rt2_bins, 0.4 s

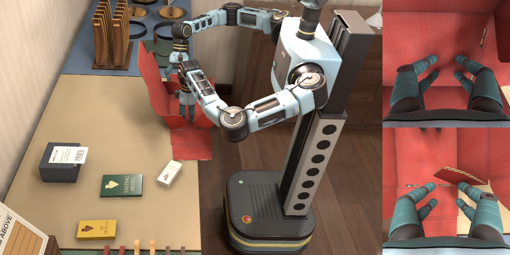R 504 -141 873, 6 46 -89, 100 4 8, 40, tips 19 -27 131, 19 29 131, -19 27 131, -19 -26 131. L 464 42 838, 0 0 -100, -5 100 0, 32, tips 19 24 131, 19 -24 131, -19 -23 131, -19 24 131. Base. Camera 518 1216 1803, -5 -75 -66, -100 2 5

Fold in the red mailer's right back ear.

0 135 154 116 97 90 123 243 128 137 126 128 116 125 128 115 125 128 140 125 128 128 128 128 128 128 179 127 128 128 128 128 128 128 128 128 128 128 128 128 128 128
